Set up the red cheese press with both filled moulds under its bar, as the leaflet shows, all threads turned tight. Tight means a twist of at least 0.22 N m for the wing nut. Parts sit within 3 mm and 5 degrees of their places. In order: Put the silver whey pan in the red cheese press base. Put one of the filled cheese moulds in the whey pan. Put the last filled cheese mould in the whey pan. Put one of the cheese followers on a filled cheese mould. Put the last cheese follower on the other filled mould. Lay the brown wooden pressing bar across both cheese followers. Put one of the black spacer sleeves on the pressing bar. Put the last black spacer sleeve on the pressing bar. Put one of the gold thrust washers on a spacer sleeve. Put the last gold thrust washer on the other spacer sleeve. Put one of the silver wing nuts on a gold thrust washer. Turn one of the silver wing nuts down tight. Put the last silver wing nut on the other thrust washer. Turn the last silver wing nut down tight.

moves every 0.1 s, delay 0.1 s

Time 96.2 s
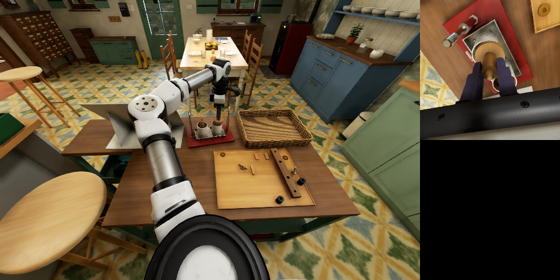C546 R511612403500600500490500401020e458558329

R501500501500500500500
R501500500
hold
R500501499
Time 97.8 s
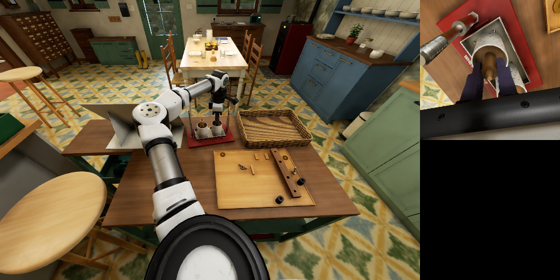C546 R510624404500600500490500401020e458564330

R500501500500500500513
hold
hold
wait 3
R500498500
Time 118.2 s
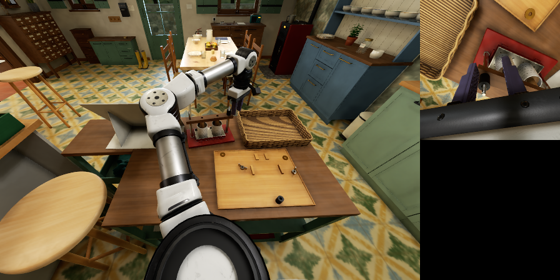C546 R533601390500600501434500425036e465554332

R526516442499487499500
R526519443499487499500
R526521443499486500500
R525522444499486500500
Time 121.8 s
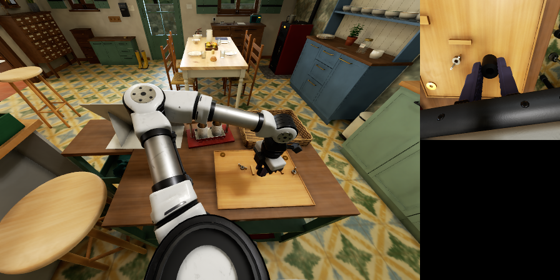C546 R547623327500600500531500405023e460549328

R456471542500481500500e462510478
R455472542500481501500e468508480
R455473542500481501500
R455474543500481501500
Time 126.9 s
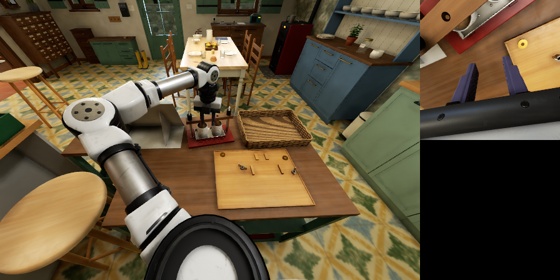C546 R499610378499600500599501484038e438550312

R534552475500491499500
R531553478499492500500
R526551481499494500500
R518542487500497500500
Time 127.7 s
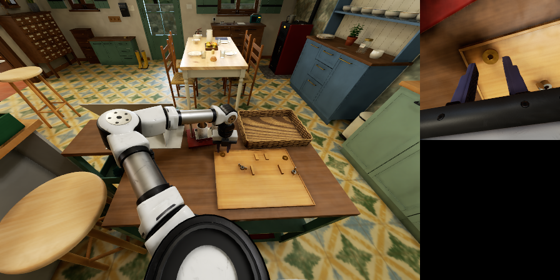C546 R517642366500600500600500498038e442562320

hold
R500501500
R500509499500499500500e499509501
R500517499e498513501
R500519499e500512502
R500516500e501508502
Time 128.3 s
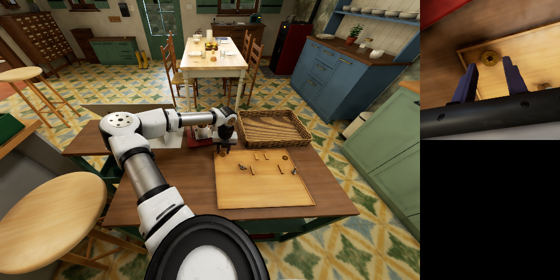C546 R517645365500600500600500499038e441565320

R500509500e500505501
R500504500e499503500
Re500499500
R500500500500500500462
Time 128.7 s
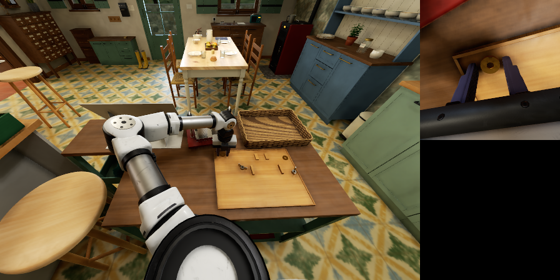C546 R517650365500600500600500499038e442567320

hold
hold
hold
hold
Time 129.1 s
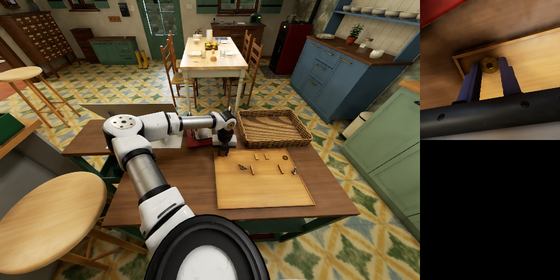C546 R517649365500600500600500499027e442567320

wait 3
R501489502
R502476505
R503459513
R504450520
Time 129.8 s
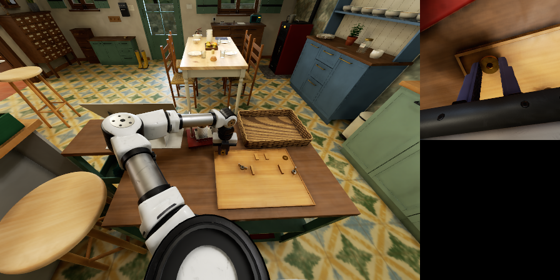C546 R517645366500600500600500499027e442564320

R505444527
R506444530
R507444532
R507446534
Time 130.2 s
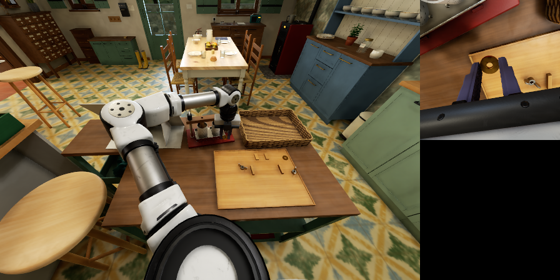C546 R519623376500600500600500498027e447555322

R507448537
R508450539
R508455542
R508462542
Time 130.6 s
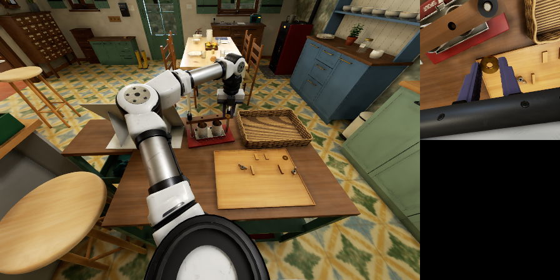C546 R522602391500600500600500498027e459548327

R507476536
R505488527
R502496514
R501499505
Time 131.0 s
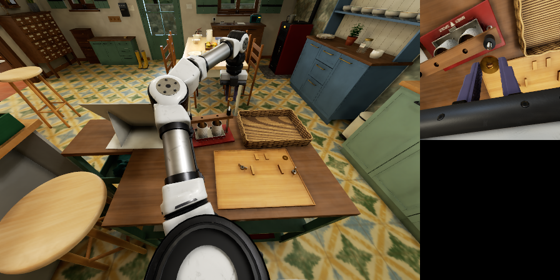C546 R525590406500600500600500498026e475547332

hold
hold
R500513500
R500524499
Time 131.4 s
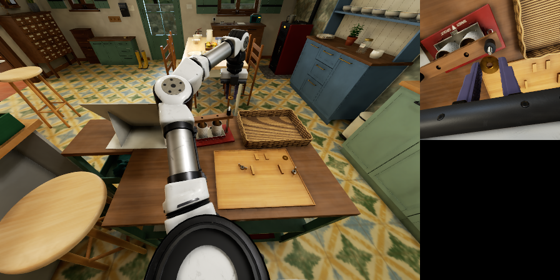C546 R526590407500600500600500498026e476547333

R500527499
R500522500
R500517500
R500515500
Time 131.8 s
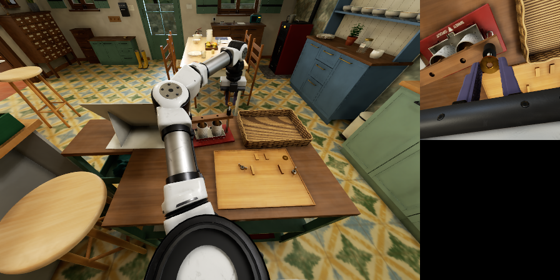C546 R526599407500600500600500498026e474551333

R500515500
R500515500
R500511500
hold
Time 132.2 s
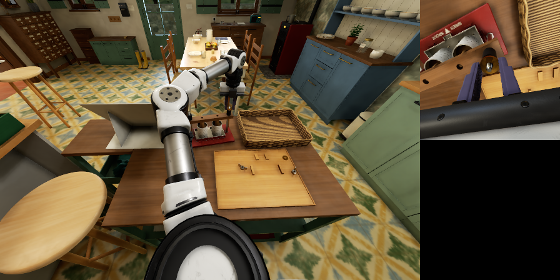C546 R526605407500600500600500498026e472554334

hold
R500501500500500500513
hold
hold
hold
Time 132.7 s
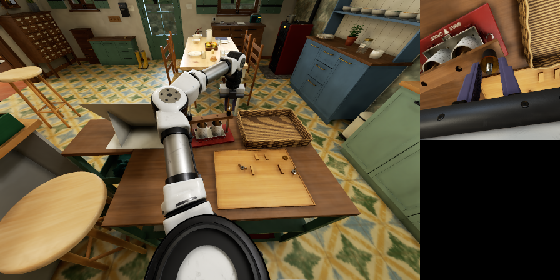C546 R526606407500600500600500498030e472554334

R500497500
R500488500
R504477498501501500500
R516472490500505500500
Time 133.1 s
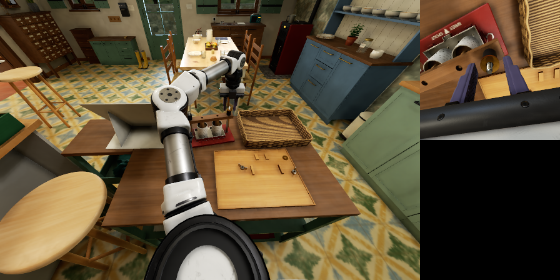C546 R526605407500600500600500498039e472553334

R530475481500509500500
R544486473500517500500
R551498468500524500500
R554508466499529500500
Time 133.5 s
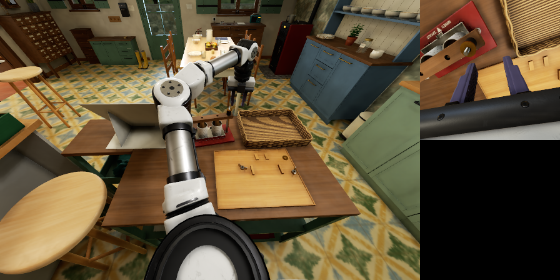C546 R537596400500600501599500485039e476548333

R553514467499531500500
R553519467500531500500
R552522467500531500500
R551525467499531500500
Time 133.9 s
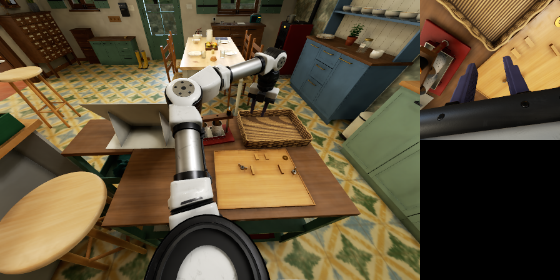C546 R558600386500600501584501446039e483550335

R550528469499531500500
R548531470500531499500
R547534470500530499500
R544538472500528500500
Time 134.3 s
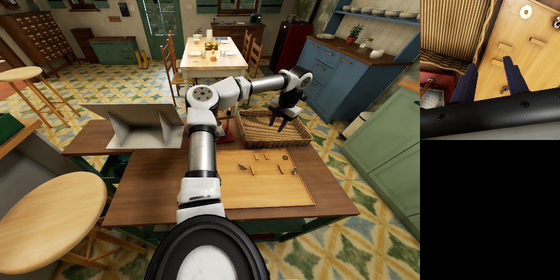C546 R579612373500600500552500415039e494556338

R540542474500525500500
R532547480500518500500
R523549485500511500500
R512542492
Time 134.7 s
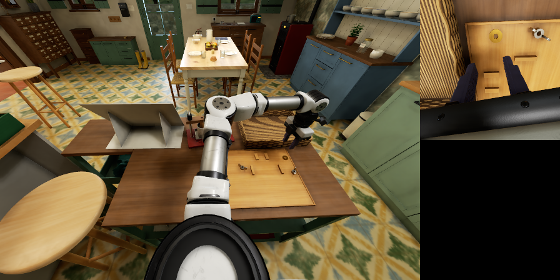C546 R595629362500600500520500402039e507565340

R504530497
R500515500500500499500
hold
hold
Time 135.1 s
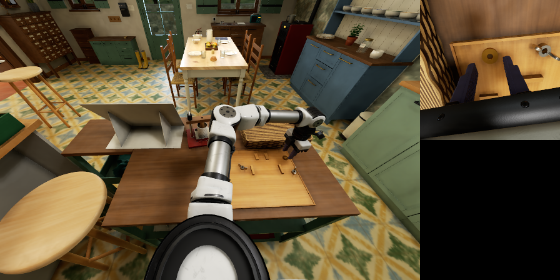C546 R598642360500600500516500401039e510572340

hold
R500508501
R500517501
R501520500
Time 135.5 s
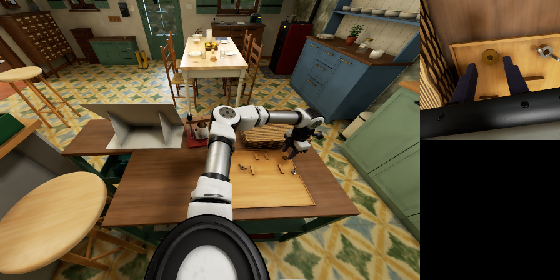C546 R598644360500600500516500401039e510573340

R501517499
R500509499
hold
R500501500500500500461
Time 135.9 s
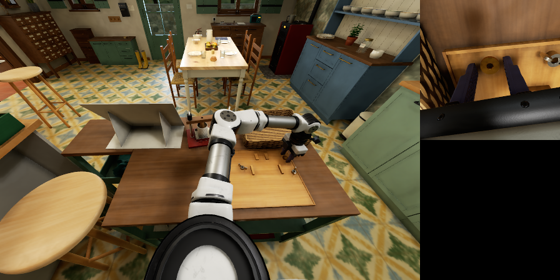C546 R598649360500600500516500401039e511576340

hold
hold
hold
hold
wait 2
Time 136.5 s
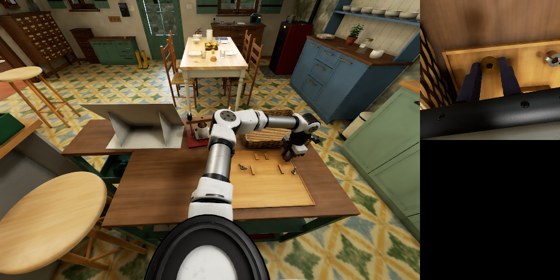C546 R598649360500600500516500401027e511576340

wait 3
R499489501
R496475501
R485459505500497500500
R471452508500495500500
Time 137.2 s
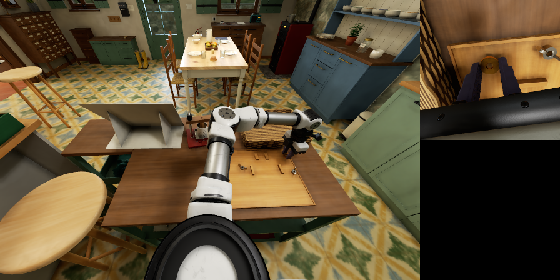C546 R597643360500600500516500401027e509574340

R458451513500491500500
R451456514499487500500
R446462516499484500500
R444465516499483500500
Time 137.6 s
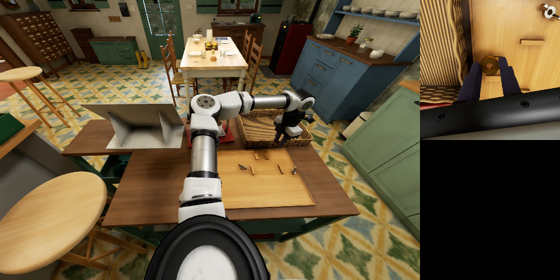C546 R580624365501600500530500405027e495563340

R442468517500483501500e453485489
R441470517500482501500
R440472517500482501500
R439473517500482500500
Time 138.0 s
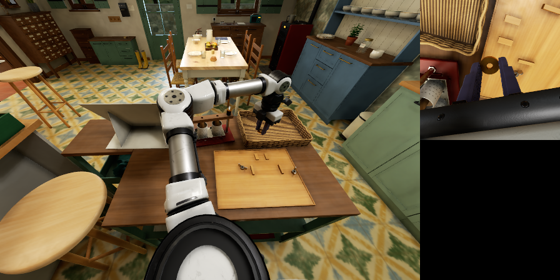C546 R556611373500600501553500415027e475556335

R439476517500483500500
R438478518499483500500
R438479518499483500500
R437480518500482500500
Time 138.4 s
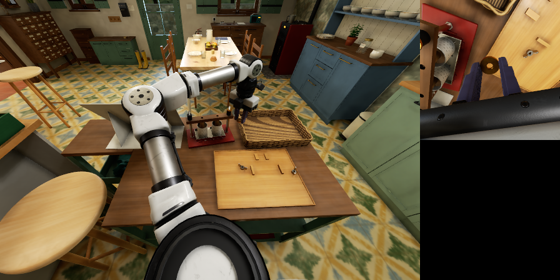C546 R531601380501600500572500431027e459551328

R437482518500482501500
R436484518500483501500
R436486518500484500500
R436487518500486500500
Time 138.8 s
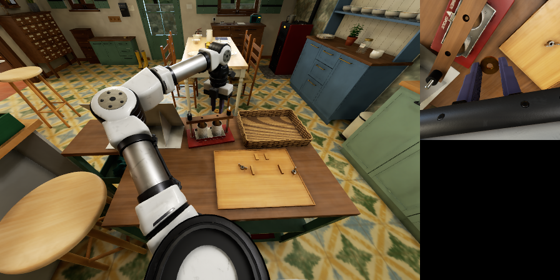C546 R505594388500600500587500451027e448548320

R438490518500489500500
R441493517500492501500
R453497513
R468499508
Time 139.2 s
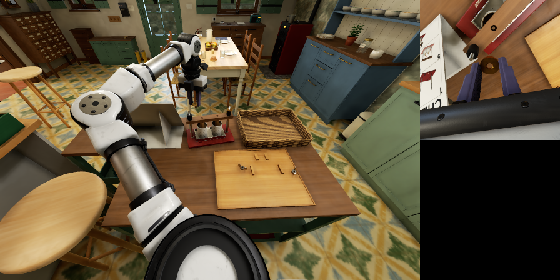C546 R480590395501600500593499464027e442547315

R484500504
R494500502
hold
hold
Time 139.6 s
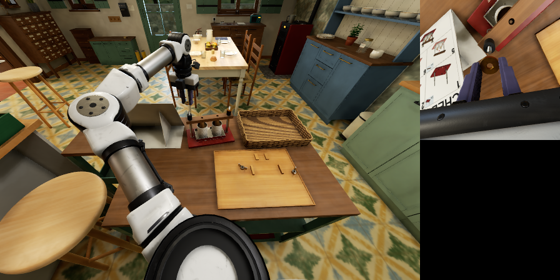C546 R474590397500600500593500464027e440548314

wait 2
R501511500
R500523501
R500527501500499500500
R500523501
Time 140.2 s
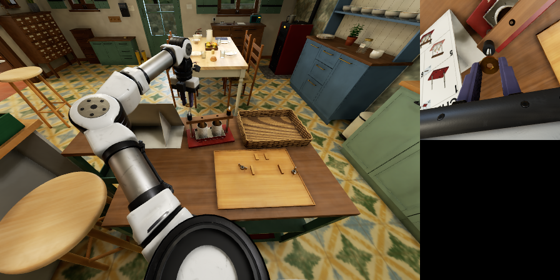C546 R474594397500600500593500464027e440550314

R500517500
R500514500
R500515500
R500516500
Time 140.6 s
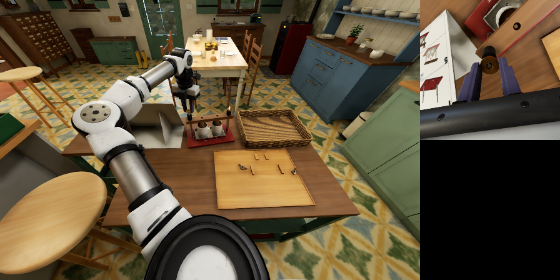C546 R474602397500600500594500465027e438553314

R500511500
hold
hold
R500501500500500500512
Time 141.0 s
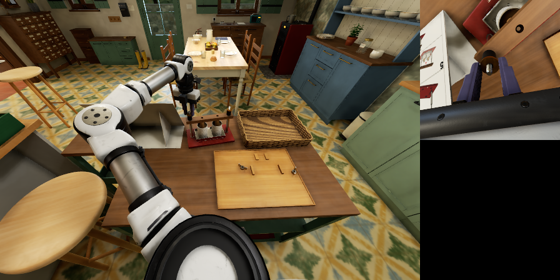C546 R474606397500600500594500465027e438555314

hold
hold
hold
hold
hold
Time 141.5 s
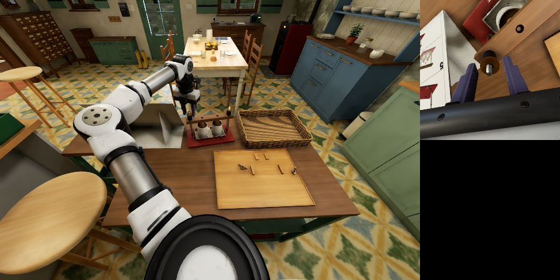C546 R474607397500600500594500465039e438555314

R500493500
R501481499
R510472492500498500500
R524472481500494500500
R538483470500487500500
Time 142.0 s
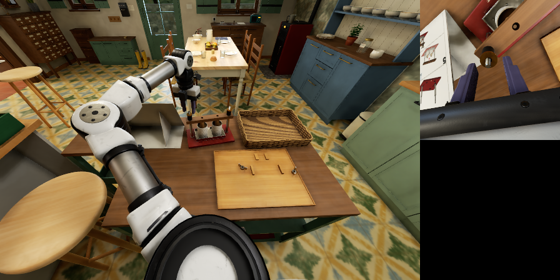C546 R476600396500600501594500465039e438552313

R548496464500480500500
R552508460500475499500
R553516459499472499500e500500500
R552522460499472499490e501510506
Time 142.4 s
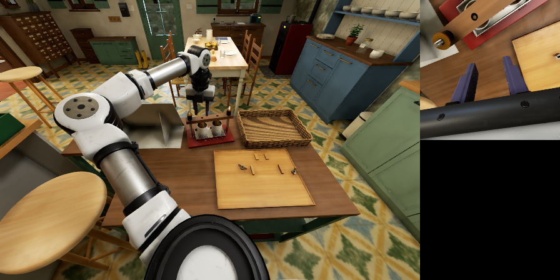C546 R493597382500600501599500490039e438546310

R552526461500472500500e506508510
R550529462500472500500
R549531462499472500500
R547535464499472499500
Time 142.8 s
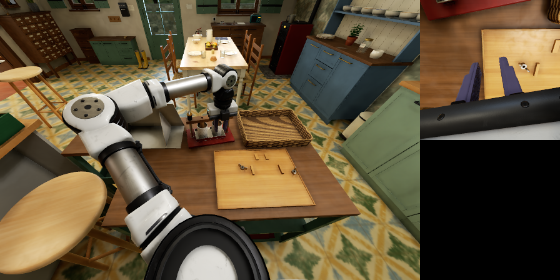C546 R514608365499600501596500529029e440548313

R545539466500473499500
R541543469500476499500
R535547472500481500500
R526545479500487500500
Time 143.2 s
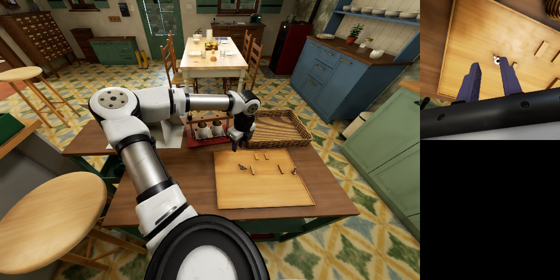C546 R532623351500600500578500562029e448548320

R515536488500493500500
R506523495
hold
R500502500
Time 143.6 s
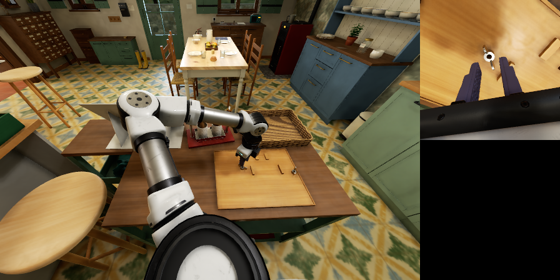C546 R539638345499600500570500572029e455553326

hold
hold
R500509499
R500517497
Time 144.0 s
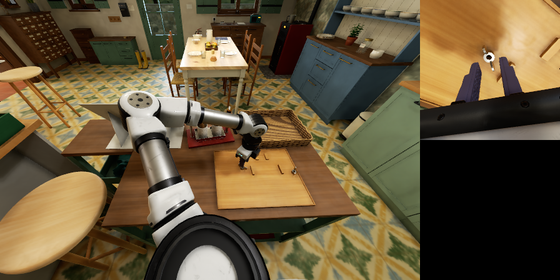C546 R539639345500600500570500572029e455553326

R500521497
R500519499500501500471
R500513500
R500506500500500500500
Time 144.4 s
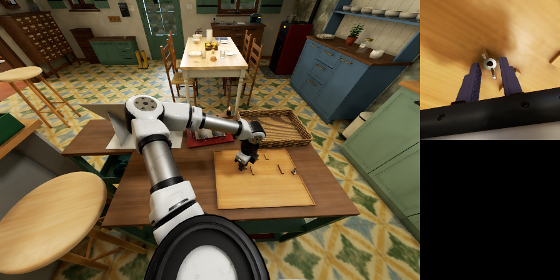C546 R539647344499600500571500571029e456557328

R500502500
hold
hold
R499489503500501500500
R498477507500503500500
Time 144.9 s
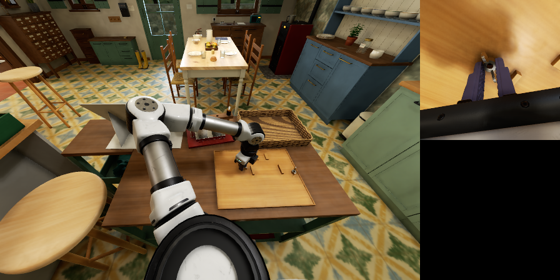C546 R539648344500600500570500571018e456558328

R496462518500509500500
R494454528500516500500
R492450536500523500500e496490494
R490450540500528500500
